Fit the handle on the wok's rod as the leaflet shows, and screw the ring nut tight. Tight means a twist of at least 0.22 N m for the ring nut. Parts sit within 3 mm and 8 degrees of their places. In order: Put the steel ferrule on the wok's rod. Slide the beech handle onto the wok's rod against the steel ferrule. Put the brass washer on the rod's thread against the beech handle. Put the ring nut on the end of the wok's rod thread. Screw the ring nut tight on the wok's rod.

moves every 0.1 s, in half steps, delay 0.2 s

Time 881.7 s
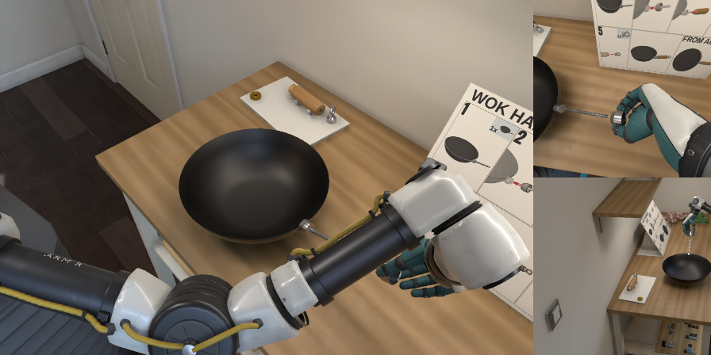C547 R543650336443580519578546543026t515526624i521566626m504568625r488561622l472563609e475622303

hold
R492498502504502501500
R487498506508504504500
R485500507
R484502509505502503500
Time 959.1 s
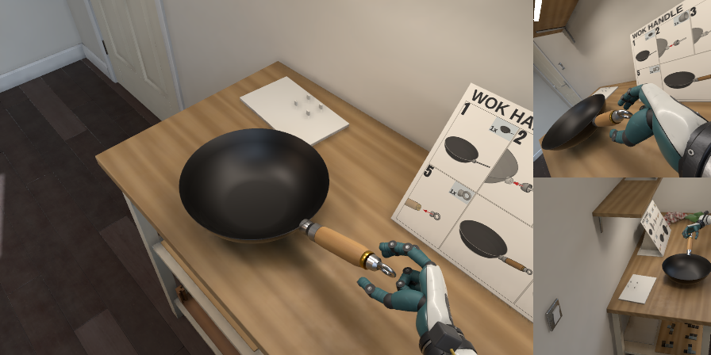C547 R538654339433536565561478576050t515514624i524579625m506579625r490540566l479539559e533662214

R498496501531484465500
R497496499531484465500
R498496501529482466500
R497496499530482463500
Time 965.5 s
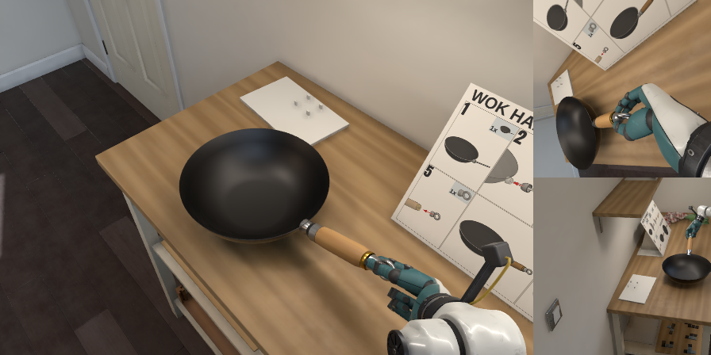C547 R539654340433527570556580523016t515531624i524561625m506562625r490542556l478541551e533663231

R495496497426538585500
R495494497437532573500
R495494497451526558500
R495496497471516533500
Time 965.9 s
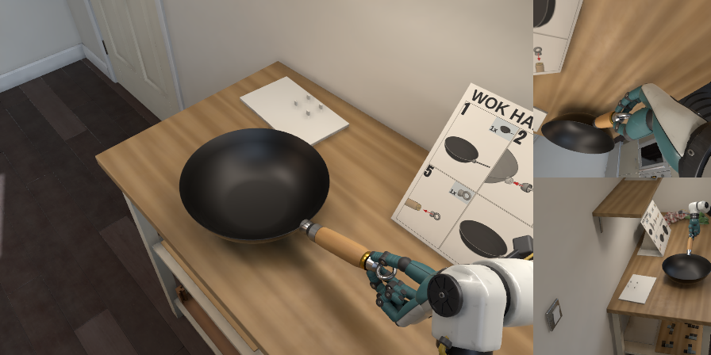C547 R539654340438526574511596475016t515531624i524561625m506562625r490542556l478541551e536657246

R496496499488506514500
hold
R497496499
R497496499500500500500
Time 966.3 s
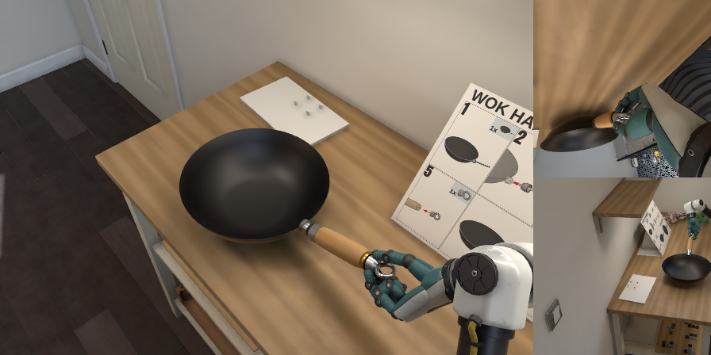C547 R538654340440527575482587454016t515531624i524561625m506562625r490542556l478541551e537653251

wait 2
R497498499503498497500t502509498i499496499m500496499
R497498499510496491500t500501500i500499500m500499500
R497496499520490477500t500498500i500502500m500502500
R496494501534484462500t500496500i500504500m500504500
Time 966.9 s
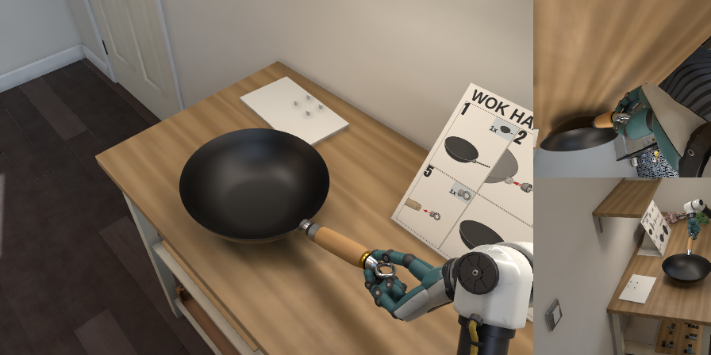C547 R538654340440527575482587454016t515530624i524561625m506562625r490542556l478541551e537653251

R496494501551472442500t500492500i500510500m500510500r500499502l500499501
R496494501563464427500t500485500i500517500m500518500r500499504l500499503
R497494499570460417500t500488500i500514500m500514500
R497494499572460416500i500508500r500499506l501499505
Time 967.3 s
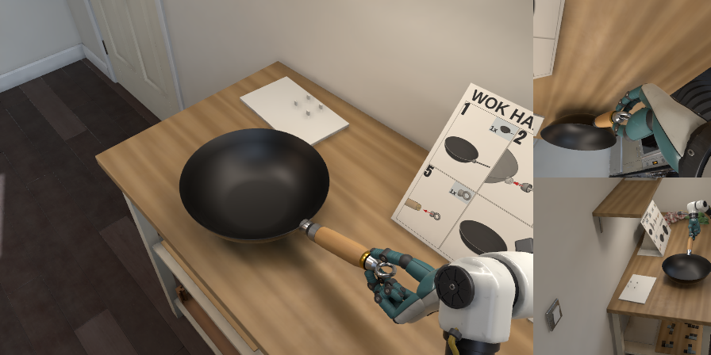C547 R538654340438526574507596473025t515526625i524566625m506566625r490542557l478541551e536656247

R497496497574460415500m501501500
R496498499574460415500r500500504
R496498499574460415500r500500502l500500502
R497498499572460418500r500500502
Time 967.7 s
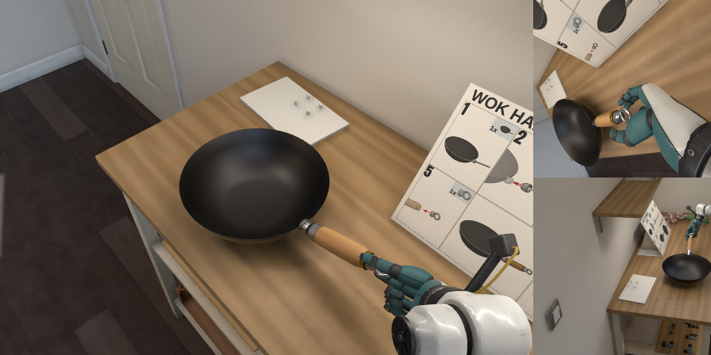C547 R538653340433528569558578524050t515514625i524579625m506580625r490540563l478540556e533662233

R497498499566462424500l500500502
R497498499560468432500
R498498501554472441500
R500498500545476450500
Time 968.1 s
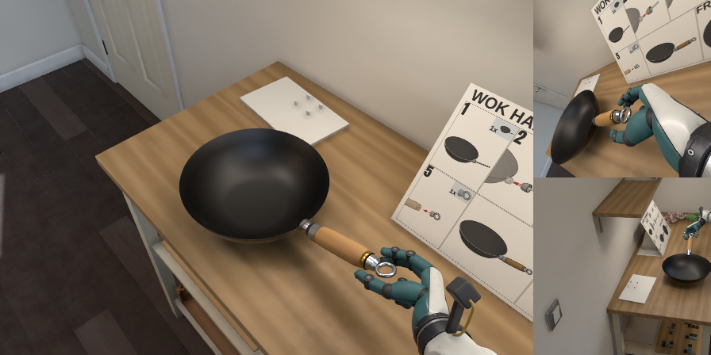C547 R538654339432534565572519566050t515514624i524579625m507579625r490540565l478540558e532664219

R500498500537480459500
R498498501532482462500
R497498499533482464500
R498496501531482465500
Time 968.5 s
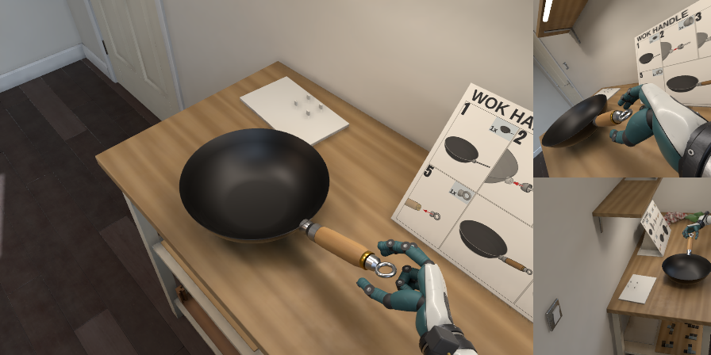C547 R538654339433537564560477576050t515514624i524579625m507579625r490540566l478540559e534661214

R498496501531484465500
R496496499530484463500
R496496499530482463500
R496496499532482462500
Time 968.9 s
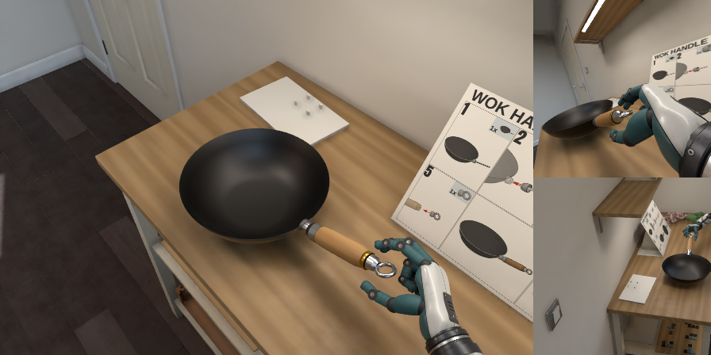C547 R538654340434539565543449574050t515514624i524579625m507579625r490540566l478540559e539656214

R498494501538478456500
R498494501546474447500
R498494501553468437500
R496496499563464427500
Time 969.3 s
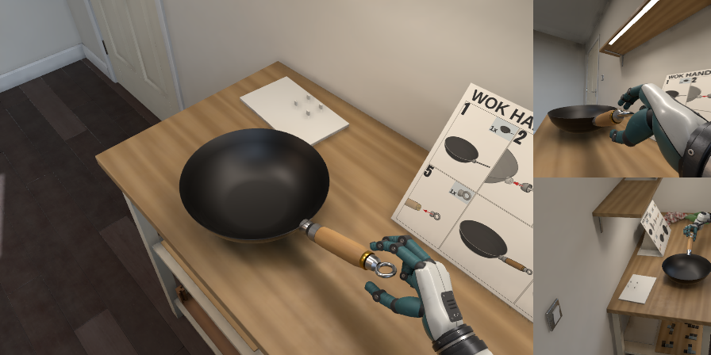C547 R538655340437541566520427565050t515514624i524579625m507579625r490540566l478540559e542655218

R496496499569460419500
R496496499572458416500
R496496499569460419500
R495496497556466434500
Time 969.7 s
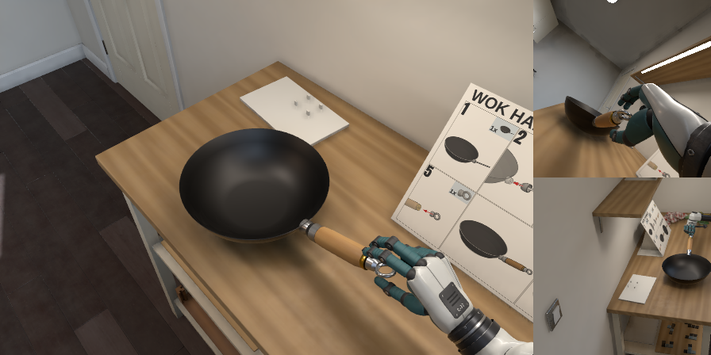C547 R539654340442542569466410526050t515514624i524579625m507579625r490540566l478540559e541655232

R495496497541476451500
R495496497522488472500
hold
hold
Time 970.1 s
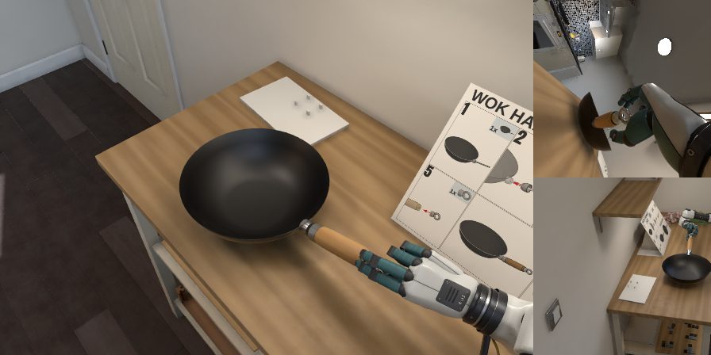C547 R538654340444540573431430486050t515514624i524579625m507579625r490540566l478540559e541651245

hold
Rt500509500i500492500m500492500
R499496498497498499500t500512500i500488500m500488500
R499496498498500501500t500512500i500488500m500488500
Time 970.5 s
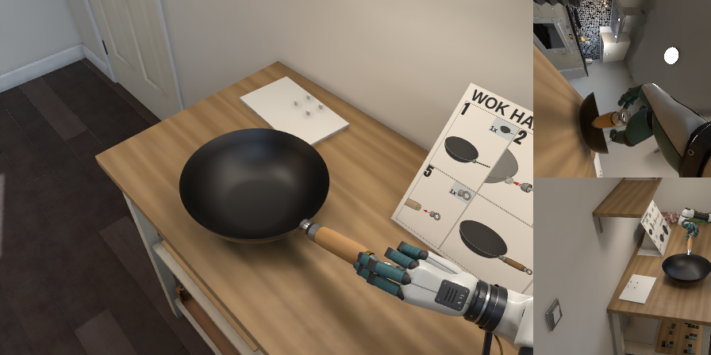C547 R538654340445540574426437479050t515514624i524579625m507579625r490540566l478540559e541651246

R497496499498500501500t500511500i500487500m500488500
R497498499499502503500t500510500i500494500m500495500
R497496499t500504500i500494500m500495500
R497496499495502504500t500502499i500498499m499498499
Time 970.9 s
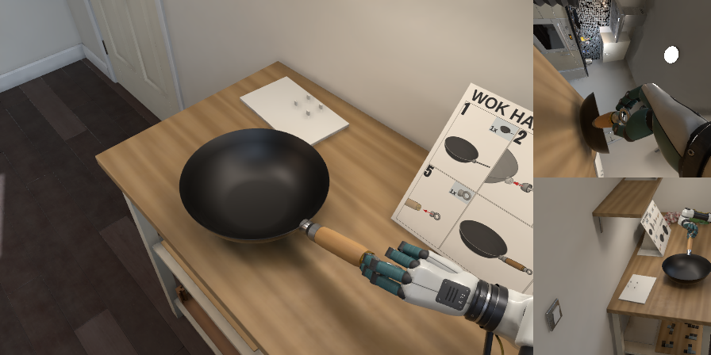C547 R538654340445540573426436479024t515527625i524566626m507566625r490540566l478540559e541650247

R497496499492504507500t501507497i499494498m499495498r500500499l501500499
R497496499483510518500t502514495i498492497m499493497r500500497l501500497
R497496499474516531500t502517495m500493497
R497496499456526552500i499491497m500492497r500500497
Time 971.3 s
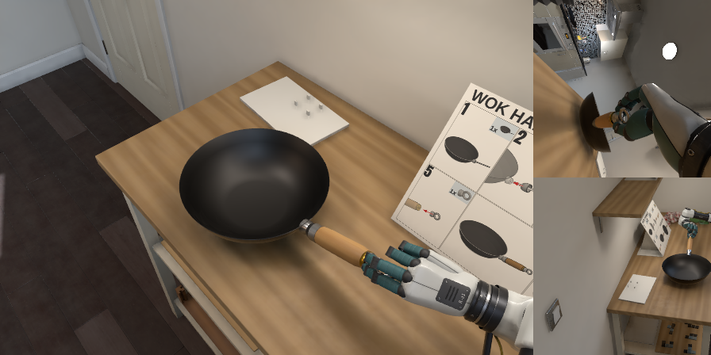C547 R538654340445541572428433483017t515530624i524562625m506562625r490540565l479540559e541651246

R500496500440536570500r500500497l500500498
R500496500429540581500l500500498
R500496500428542584500i498492498r500500497l500500498
R498496501438538575500r500500497l500501498
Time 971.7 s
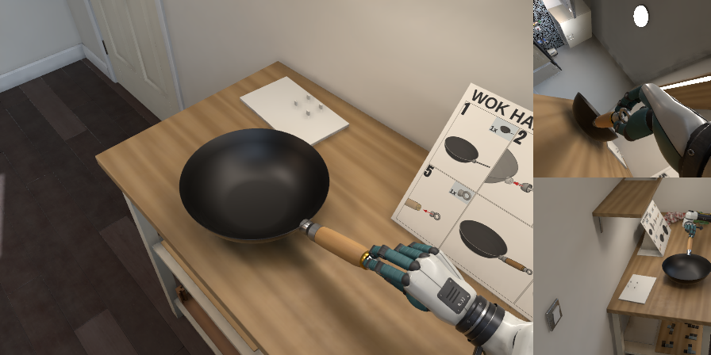C547 R538654340442543569457412519016t514531624i525561625m506562625r490540561l479540555e541654237

R498498501445534564500
R498498501451528556500r500501498l500501498
R498498501458524547500
R498498501465522541500
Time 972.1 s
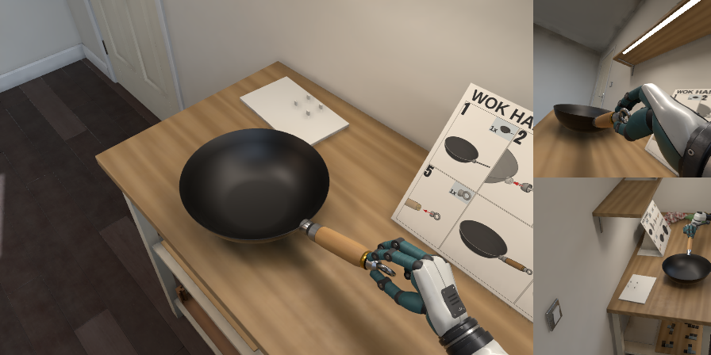C547 R538654340438542566503417556016t514531624i524561625m506562625r490540559l479540553e542655222

R497498499468520538500t504516495r499501499l500501499
R497498499469518535500
R496498501469518535500
R498498501468518538500r500501499
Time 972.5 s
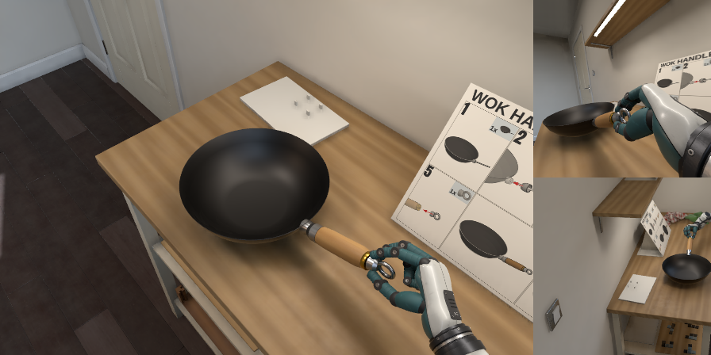C547 R539654340435540565537442573016t514531624i524561625m506562625r490541557l478541552e541655215

R498498501466518538500
R498498501466518538500
R498498501466520538500
R497498499458524547500
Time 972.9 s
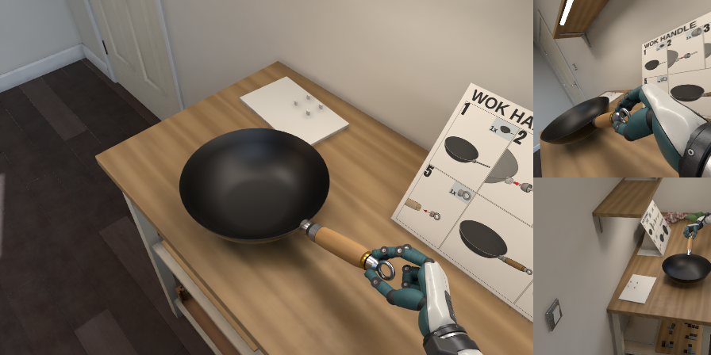C547 R539654340433538564556469577016t515530624i524561625m506562625r490542556l478542551e536660214

R497498499451528558500
R498498501444534566500
R498498501436538575500
R497498499429540581500
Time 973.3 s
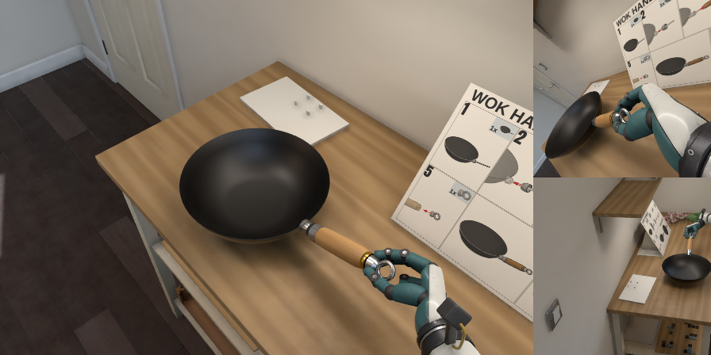C547 R539654340432533565571511569016t515530624i524561625m506562625r490542556l478542551e532664217

R497498499426540583500
R497500499426540585500
R496498499426540585500
R495498497426540585500
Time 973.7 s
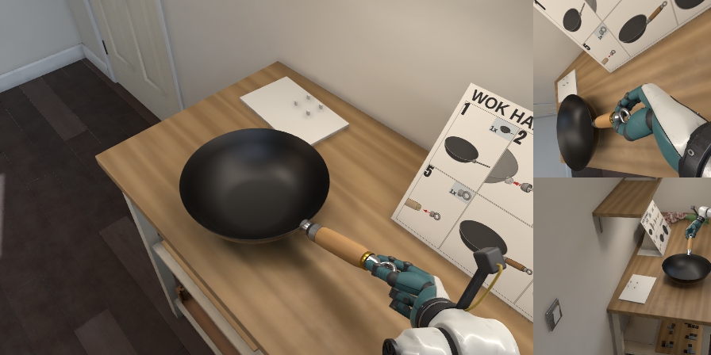C547 R539654340433528569562572531016t515531624i524561625m506562625r490542556l478542551e532664229

R495496497426540585500
R495496497431536579500
R495496497444530566500
R495496497458522547500
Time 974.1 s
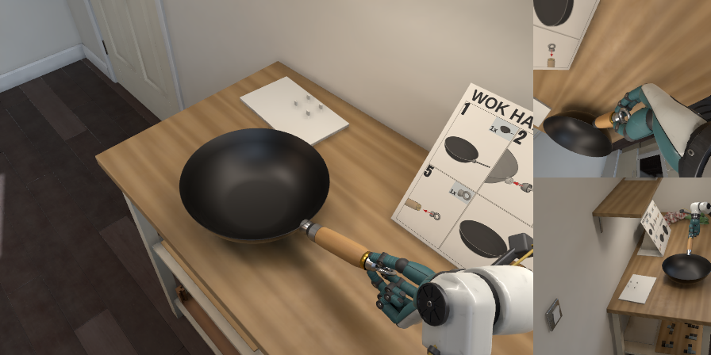C547 R539654340437526573521596484016t515530624i524561625m506562625r490542556l478542551e535658244

R495496497479512526500
hold
R497496499
hold
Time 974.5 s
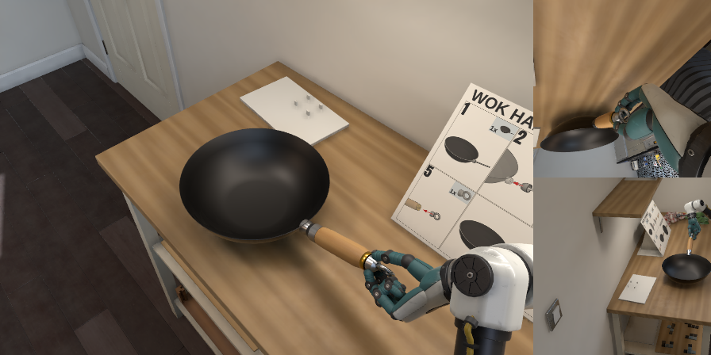C547 R538654340440527575483588455016t514531624i524561625m506562625r490542556l478542551e537654251

Rt503514496m500494497r500501499
R497496499503498497500t501506499i499497499m500497499
R497496499506496492500t500499500i500501500m500501500r500499500
R497496499517490480500t500497500i500503500m500503500r500499500
R496494499529484466500t500496500i500505500m500505500
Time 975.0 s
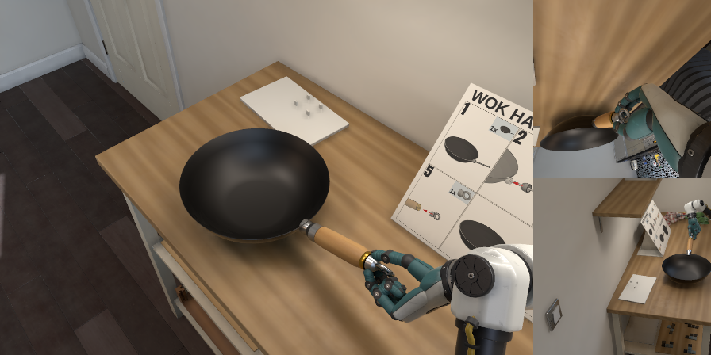C547 R538654340440527575484588456016t515530624i524561625m506562625r490543556l478542551e537654251

R496494501547474445500t500486500i500514500m500515500r500499502l501498502
R496494501563466427500t500486500i500516500m500516500r500499506l500499503
R496496499571460419500t501489500m500512500l501498506
R497496497575458413500l500499505
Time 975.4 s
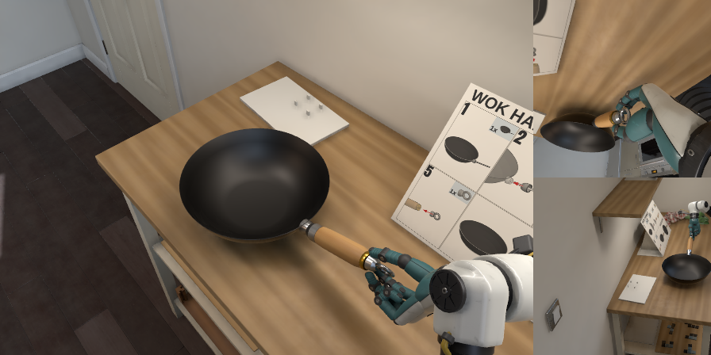C547 R538654340437526573514596477035t514521625i524571626m506572625r490541557l479541552e536656247

R497496499575458413500t500499500r500500502l500500503
R497496499575458413500r500500502l500500502
R497496499573458414500r500500502l500500502
R497498499576458415500r500500502
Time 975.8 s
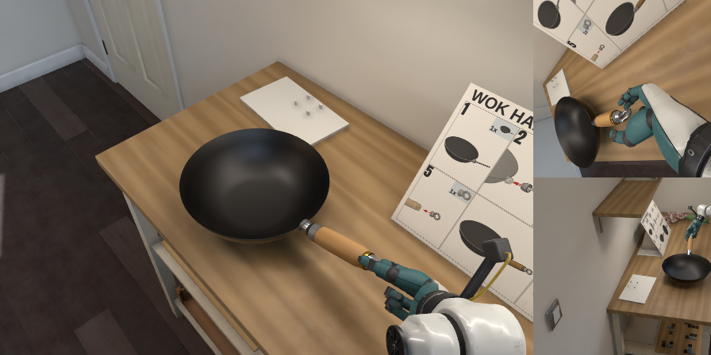C547 R538654340433529568562572531051t515514624i524580625m506580625r490541562l478540557e533663233

R496498499568462424500r500500502
R497500499559468435500
R500498500553472441500
R500498500545476450500r500500501
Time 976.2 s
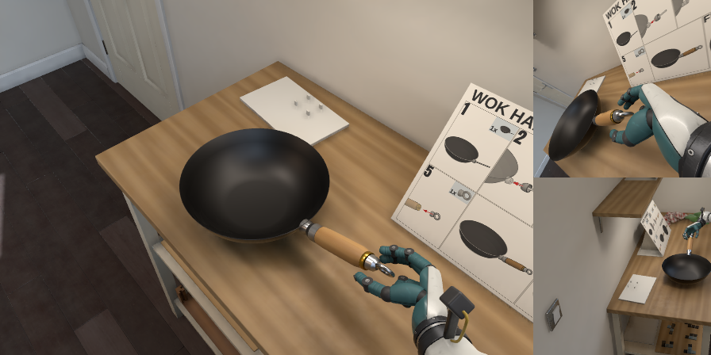C547 R537654339432535564571509570051t515514624i524580625m506580625r490541565l478540559e532664218

R500498500537480459500
R498498501533482464500
R498498501531484465500
R497496499531484465500
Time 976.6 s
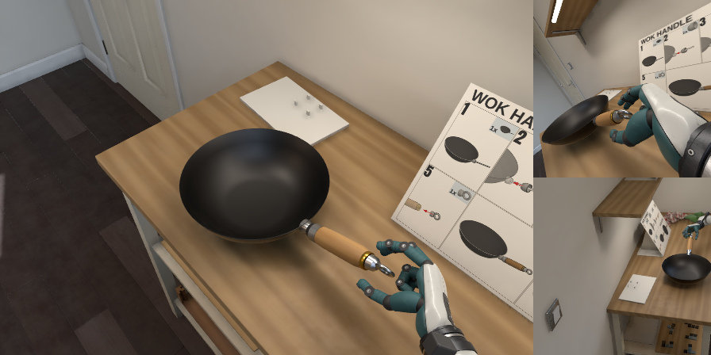C547 R538654339433538564556468577051t515514624i524580625m506580625r490541566l478540559e535661214

R497496499529484466500
R497496499531482465500
R496496501530482463500
R496494501532482462500
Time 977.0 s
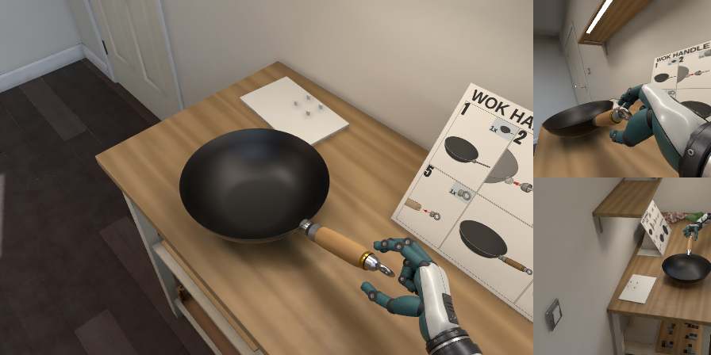C547 R538655339435540565537442573051t515514624i524580625m506580625r490541566l478540559e539656213

R496494501533480460500
R496496499541476451500
R497496499551470442500
R497496499560466430500
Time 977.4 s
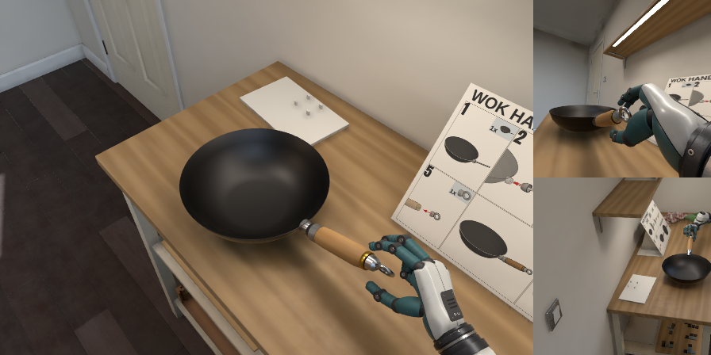C547 R538655340438542566512421561051t515514624i524580625m506580625r490541566l478540559e542655218

R498496501567460422500
R496498501572458416500
R496498501575456413500
R497498499573458414500
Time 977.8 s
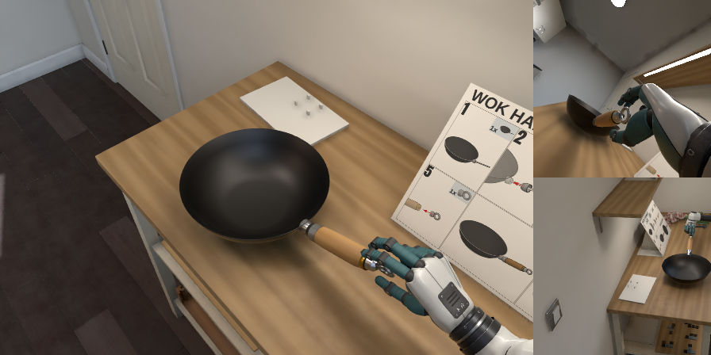C547 R538654340442542570461411522051t515514624i524580625m506580625r490541566l478540559e541655231

R497496499572458412500
R497496497572458412500
R495496497572456412500
R495496497565462420500
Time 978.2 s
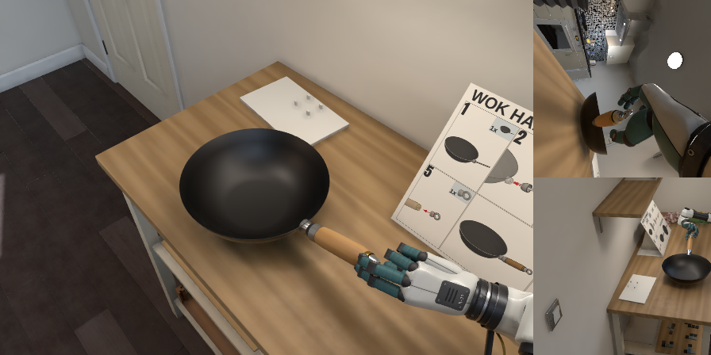C547 R539654340446538575420449468051t515514624i524580625m506580625r490541566l478540559e541650248

R495496497553468435500
R495496497535480457500
R495496497517490480500
hold
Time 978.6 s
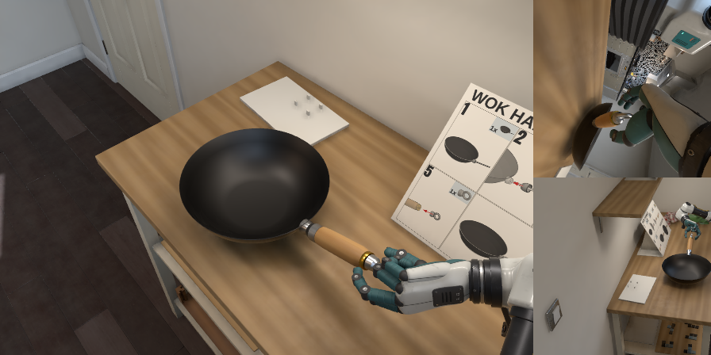C547 R538654340445534577421509440051t515514624i524580625m506580625r490541566l478540559e540647255

R497498499
R497498499500500500500
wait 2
Rt500506500i500494500m500494500
R497494497t500512500i500488500m500488500
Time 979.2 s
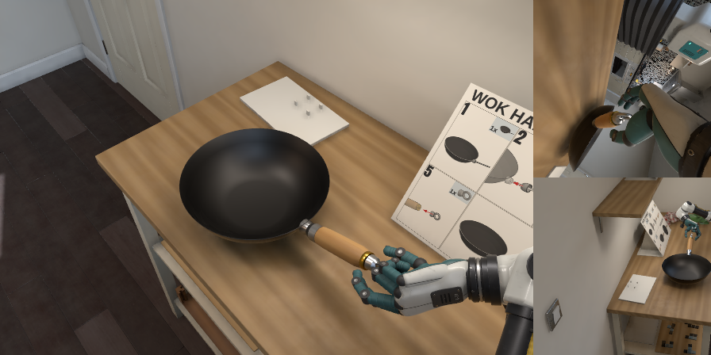C547 R538654340445533577423515438051t515514624i524580625m506580625r490541566l478540559e540648255

Rt500512500i500488500m500488500
R497496499500502500500t500511500i500487500m500488500
R497496499498502501500t500510500i500494500m500490500
R497496499499502503500t500503500i500494500m500495500
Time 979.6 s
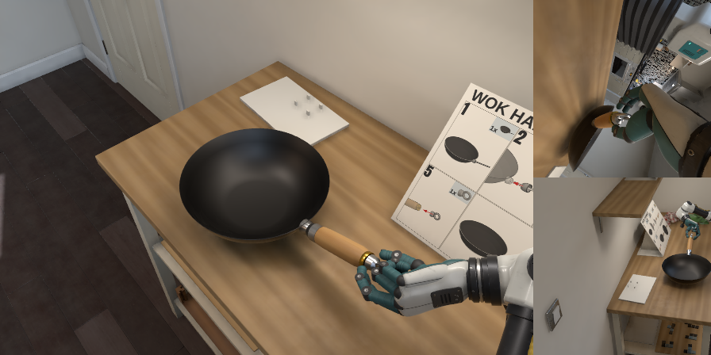C547 R538654340445533577423515438028t515525624i524568626m506568625r490541566l478540559e540648255

R497496499497502505500t500500499i499499500m500500499
R497496499494504508500t501506498i499496499m500498498r500500499
R497496499485508518500t501512496i499494498m500495497r500500497l501500497
R497496499472516532500t501509498i500496499m500496499
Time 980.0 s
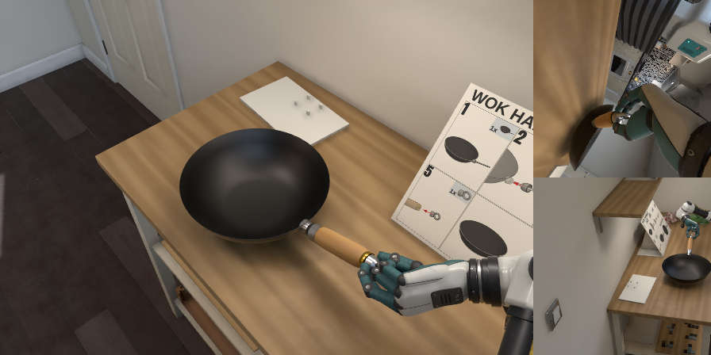C547 R538654340446533577422513439019t515528625i524563626m506563625r490541566l478540559e540648254

R497496499454526554500t501510497i499496498r500500497
R497494499437536573500i499495499m499495499r500500497l501500498
R498494501428540584500t502511497m499494498l501500498
R498494501425544587500i499494499r500500497l500500498
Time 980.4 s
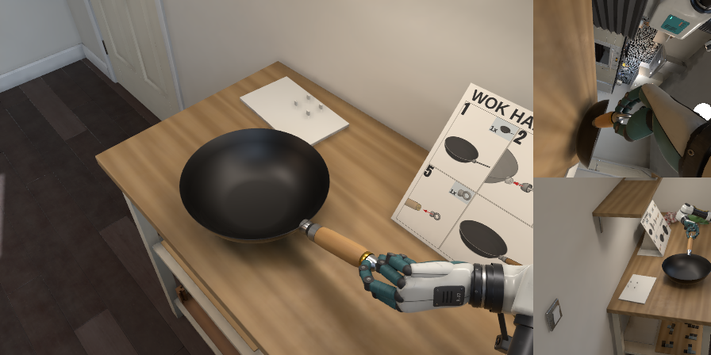C547 R538654340446536576416479450017t514530624i524562625m506563625r490540563l479540556e541648253

R498494501427544586500i499494498r500500497l500500498
R498494501427544586500l500500498
R498496501428542588500t502512497i499494498m500494498r500501497l500501498
R498496501429542586500t503514496m500493497l500501498
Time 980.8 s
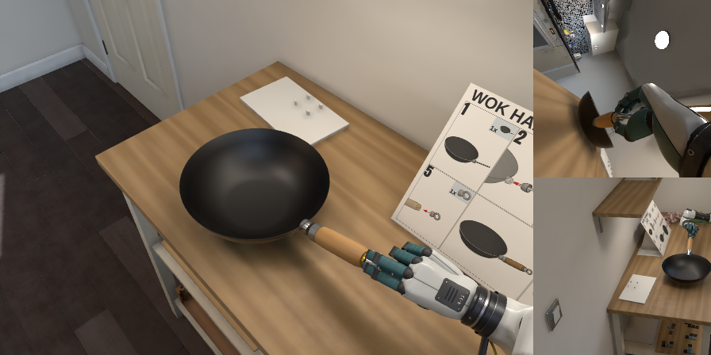C547 R538654340445542572433426491016t514530624i524561625m506562625r490540560l479540554e541652243

R498498501433540580500t503516495i498493497
R498498501437536573500i498493498r499501499l500501499
R497498499445532564500i498492498m500492497
R497498499456526552500r499501499
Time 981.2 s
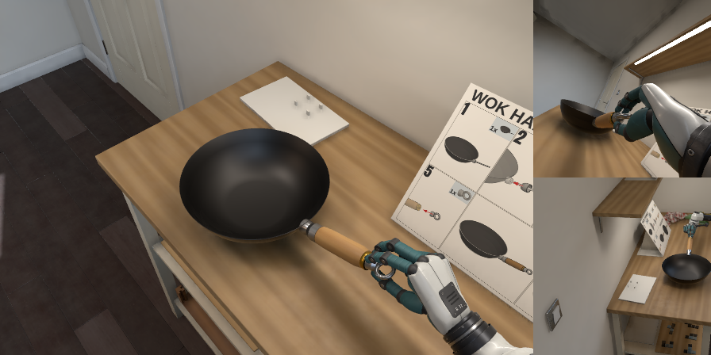C547 R538654340440543568486411543016t514530624i524561625m506562625r491541557l479541552e541655226

R497498499465522541500
R498498501469518535500t503513497i499493498m500492497r500501499
R498498501469518535500t503511498i499494498m500493498
R498498501469518535500
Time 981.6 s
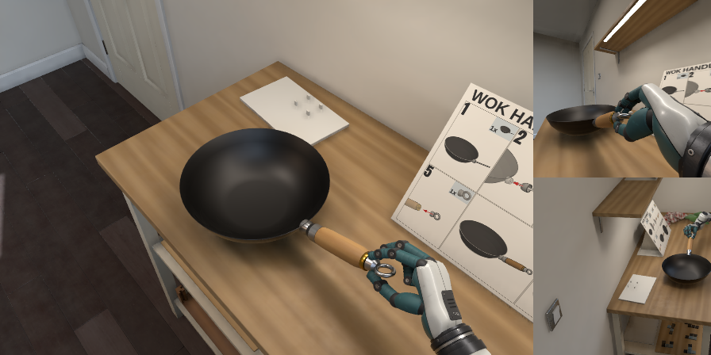C547 R538654340436540565529433569016t514530624i524561626m506562625r490542556l478541551e541655216

R496498501469518535500t502511497m500494497
R496496501469518535500t502513496m500493497
R496498501468518538500t502515496i499493498
R498498501468518538500t502516495m499492496
